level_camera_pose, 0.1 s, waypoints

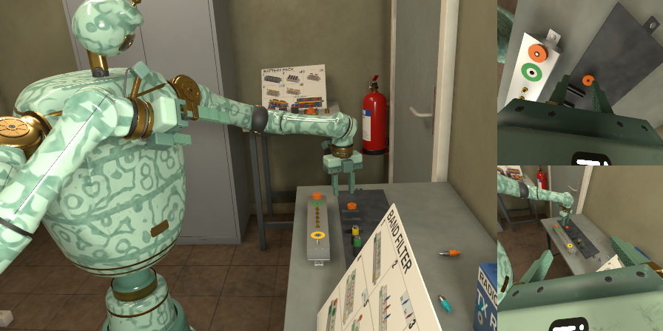R -104 192 757, 70 36 62, 71 -43 -56, 110. L 247 550 1218, 0 100 0, 98 0 20, 40. Camera 1469, -3 34 94, 100 10 0
R474548439570536562571457444110 L562638555500600500598500520040

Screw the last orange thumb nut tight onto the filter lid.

L565638554500600500585500553040
